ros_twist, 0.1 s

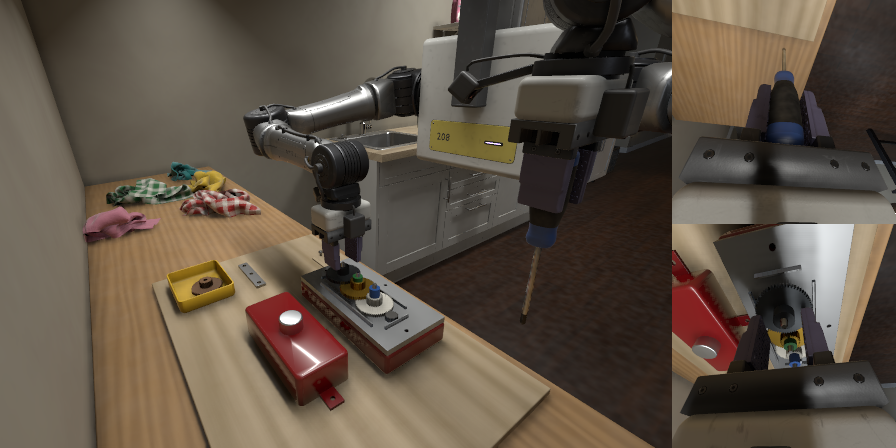R 428 -11 120, 0 0 -100, -100 3 0, 36. L 407 303 317, 0 0 -100, -100 3 0, 29. Base. Camera 761 436 427, -53 -75 -40, -80 59 -3

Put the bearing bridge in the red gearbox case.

right_twist: {linear: {x: 0.008, y: -0.030, z: 0.044}, angular: {x: 0.00, y: 0.00, z: 0.00}}
right_gripper: {position: 0.040}
left_twist: {linear: {x: 0.000, y: 0.000, z: 0.000}, angular: {x: 0.00, y: 0.00, z: 0.00}}
left_gripper: {position: 0.000}
cmd_vel: {linear: {x: 0.000, y: 0.000}, angular: {z: 0.00}}
